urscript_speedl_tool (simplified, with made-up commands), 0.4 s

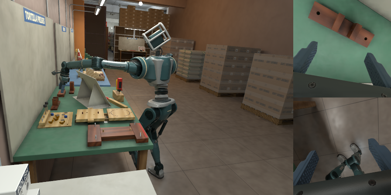R -16 419 2251, 0 100 -1, 95 1 30, 91. L -673 444 1510, -22 97 -5, -52 -8 85, 86. Base. Camera 1387, 2 29 96, 100 -8 0

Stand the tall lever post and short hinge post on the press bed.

right: speedl(in_tool([0.000, 0.000, 0.000, 0.00, 0.00, 0.00]), a=5)
right: rq_move(44)
left: speedl(in_tool([0.015, 0.002, 0.043, -0.04, 0.26, 0.32]), a=5)
left: rq_move(56)
set_base([0.000, 0.000, 0.000])
